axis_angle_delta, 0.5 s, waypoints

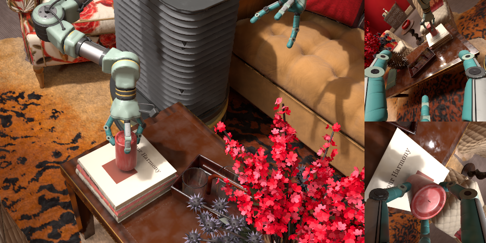R 453 -543 601, 29 -25 -92, -1 -96 26, 62, tips 0 -40 146, 34 19 146, -33 18 146. L 496 9 820, 14 -87 -48, -98 -5 -19, 142, tips 0 82 147, 71 -41 147, -71 -41 147. Camera 1271 -1061 1690, -52 47 -72, 64 77 4

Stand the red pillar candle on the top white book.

right position: 0.0 0.0 -1.2; gripper: 4.7; thumb: 0.0 2.9 -1.0; index: -2.8 -2.2 -1.3; middle: 3.1 -2.0 -1.5
left position: 0.0 0.0 0.0; rotation: -0.73 -0.68 -0.04 0.1
